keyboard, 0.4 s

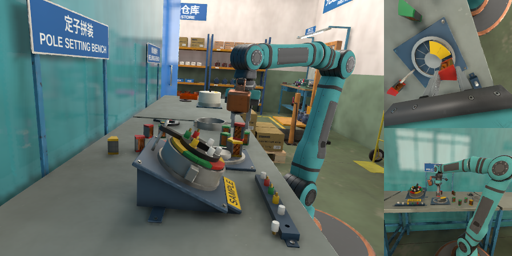R 176 186 858, 0 100 0, 95 0 -31, 37. Base. Camera 321, 1 23 97, 100 -6 0

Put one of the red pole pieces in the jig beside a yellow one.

> a1 f40 w3 e1 x11
